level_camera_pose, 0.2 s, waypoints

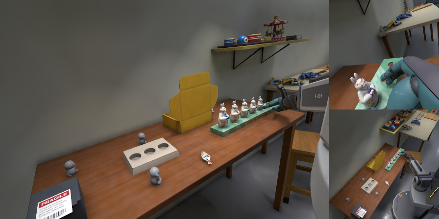R 560 359 921, -52 52 68, 81 4 59, 57, tips 15 11 122, 23 83 123, 7 83 123, -8 31 78, -18 32 70. Base. Camera 415, -3 33 94, 99 10 0
R640590480448552568581504559057t500500500i500500500m500500500r500500500l500500500 B500500500

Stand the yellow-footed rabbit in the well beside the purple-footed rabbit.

R640587480447554565578500563065t500494500i500506500m500506500r500500499 B500499500
